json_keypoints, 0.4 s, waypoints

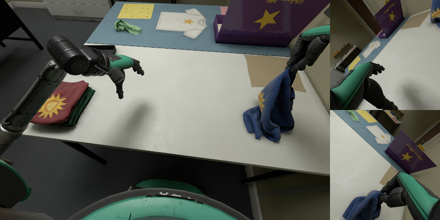R 485 -324 1017, -11 -1 -99, 99 7 -11, 0, tips 15 38 125, 21 51 126, 2 47 126, -13 47 122, -28 49 109. L 450 169 935, 8 -4 -100, -91 41 -9, 96, tips 15 13 123, 21 -106 124, 4 -106 126, -13 -107 121, -28 -104 103. Base. Head 6 51. Camera 121 8 1298, 54 7 -84, 11 -99 -1
{"right": {"points": [498.5, -323.0, 1136.1, 475.1, -325.2, 1018.0, 494.9, -323.7, 1015.7], "thumb": [15.3, 38.0, 125.3], "index": [21.4, 51.4, 126.0], "middle": [2.1, 47.5, 125.6], "ring": [-12.7, 46.7, 121.7], "little": [-27.9, 49.3, 109.5]}, "left": {"points": [440.2, 173.7, 1054.1, 397.5, 192.4, 929.2, 502.8, 144.8, 940.0], "thumb": [15.4, 12.6, 122.6], "index": [21.0, -106.1, 123.8], "middle": [4.0, -106.0, 125.6], "ring": [-12.8, -106.9, 121.2], "little": [-28.3, -103.5, 102.7]}, "base": [0.0, 0.0, 0.000], "head": [0.110, 0.892]}

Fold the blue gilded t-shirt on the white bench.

{"right": {"points": [496.5, -321.2, 1139.5, 475.0, -323.4, 1021.0, 494.9, -321.9, 1019.1], "thumb": [18.8, 72.6, 108.8], "index": [18.8, 31.6, 117.0], "middle": [4.5, 38.6, 120.4], "ring": [-12.7, 47.5, 121.7], "little": [-27.8, 49.3, 109.5]}, "left": {"points": [440.4, 173.7, 1054.4, 397.8, 192.4, 929.5, 503.0, 144.8, 940.3], "thumb": [15.3, 12.7, 122.5], "index": [20.9, -106.9, 123.9], "middle": [3.9, -106.0, 125.1], "ring": [-12.8, -107.0, 121.2], "little": [-28.1, -105.5, 101.8]}, "base": [0.0, -0.1, 0.000]}
